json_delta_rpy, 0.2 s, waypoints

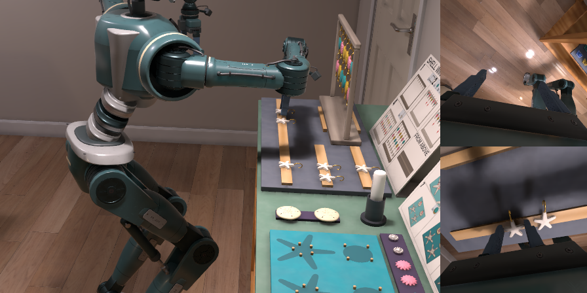R 487 -79 46, -6 7 -100, -47 -88 -3, 43. L 362 431 130, 0 0 -100, 0 -100 0, 110. Base. Camera -469 -1621 722, 39 82 -41, 91 -42 2

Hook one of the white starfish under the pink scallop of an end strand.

{"right": {"position": {"x": 3.0, "y": 1.1, "z": 22.5}, "rotation": {"roll": -3.4, "pitch": -6.4, "yaw": 0.2}, "grip": 0.32}, "left": {"position": {"x": -0.2, "y": 0.1, "z": 0.2}}, "base": {"forward": -0.2, "left": -0.1, "turn_left": 0.0}}
